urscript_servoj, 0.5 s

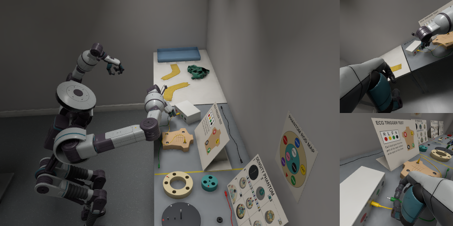R joints 133 6 -91 86 68 -106 159, 803 167 82, 31 29 -91, 29 -94 -20, 0, tips 25 44 133, 30 68 137, 9 56 79. L joints 149 98 -59 124 101 -103 29, 429 496 334, 0 0 -100, -100 -1 0, 9, tips 24 -37 133, 26 -79 135, 8 -54 93. Torso joints 285. Base. Camera 418 -1527 1357, 17 79 -59, 97 -24 -3
servoj([2.3177, 0.0983, -1.5797, 1.5047, 1.1810, -1.8416, 2.7718]) # right
rq_move(255) # right
set_thumb([0.025, 0.044, 0.133]) # right
set_index([0.030, 0.068, 0.137]) # right
set_middle([0.009, 0.056, 0.079]) # right
servoj([2.5941, 1.7048, -1.0313, 2.1719, 1.7602, -1.7908, 0.5003]) # left
rq_move(236) # left
set_thumb([0.024, -0.037, 0.133]) # left
set_index([0.026, -0.079, 0.135]) # left
set_middle([0.008, -0.054, 0.093]) # left
set_torso([0.285])
set_base([0.000, 0.000, 0.0000])

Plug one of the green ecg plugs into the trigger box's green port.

servoj([2.2641, 0.0967, -1.6008, 1.4517, 1.1781, -1.8463, 2.8479]) # right
set_thumb([0.027, 0.051, 0.130]) # right
set_index([0.029, 0.060, 0.132]) # right
set_middle([0.009, 0.056, 0.078]) # right
servoj([2.5948, 1.7048, -1.0304, 2.1716, 1.7610, -1.7918, 0.4999]) # left
set_base([0.000, 0.000, -0.0001])
